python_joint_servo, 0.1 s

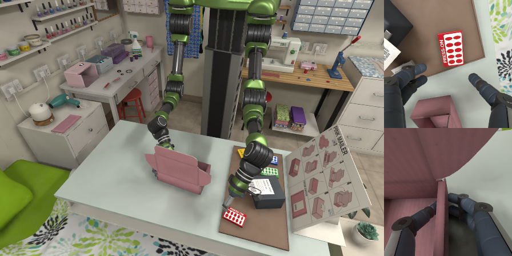R joints -14 23 72 45 -55 66, 742 2 332, 71 9 -70, 13 -99 0, 6, tips 0 -16 144, 12 7 147, -12 7 145. L joints 16 53 44 26 -67 144, 778 368 407, -6 -8 -100, 95 -30 -3, 71, tips 0 45 146, 12 -44 146, -12 -43 147. Torso joints 578. Base. Camera 1283 421 1156, -70 -33 -63, -43 90 2
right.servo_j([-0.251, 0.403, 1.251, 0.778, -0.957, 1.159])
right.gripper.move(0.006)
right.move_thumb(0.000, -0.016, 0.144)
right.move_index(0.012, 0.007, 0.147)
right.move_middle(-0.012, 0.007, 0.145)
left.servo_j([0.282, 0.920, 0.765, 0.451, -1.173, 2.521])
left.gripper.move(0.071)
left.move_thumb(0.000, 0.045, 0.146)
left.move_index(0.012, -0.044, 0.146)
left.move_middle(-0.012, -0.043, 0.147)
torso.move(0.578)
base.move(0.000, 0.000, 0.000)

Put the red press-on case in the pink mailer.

right.servo_j([-0.251, 0.405, 1.244, 0.780, -0.956, 1.156])
right.gripper.move(0.000)
right.move_thumb(0.000, -0.013, 0.143)
right.move_index(0.012, 0.000, 0.144)
right.move_middle(-0.012, 0.005, 0.144)
left.servo_j([0.249, 0.860, 0.868, 0.233, -1.059, 2.780])
left.move_middle(-0.012, -0.044, 0.147)
